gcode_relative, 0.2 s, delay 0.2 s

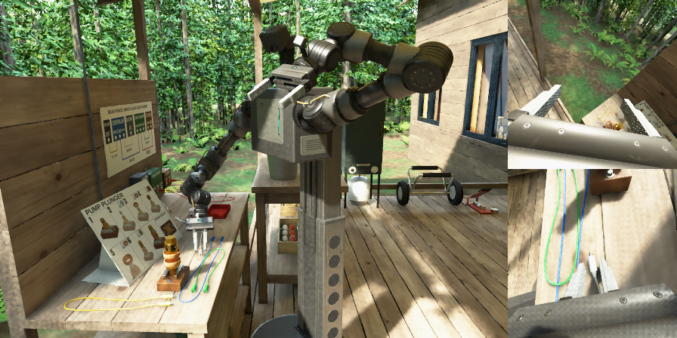R 436 -43 841, 20 51 -84, 93 -37 -1, 25. L 390 472 1438, 86 11 -50, 21 -97 15, 110. Base. Camera 818 1271 1471, -42 -88 -23, -90 44 -3

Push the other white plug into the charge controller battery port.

T1 G91 G1 X-0.1 Y-0.4 Z-0.4
